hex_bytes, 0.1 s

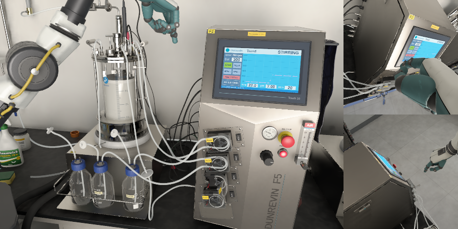R -35 64 678, 0 100 0, 81 0 59, 0, tips 36 82 94, 29 113 121, 5 40 73, -10 36 70, -24 36 72. Camera 1567, 0 36 93, 100 -1 0

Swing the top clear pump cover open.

800800800800800800FFF7FF81A7DC8008008008008057E4800800800800800800
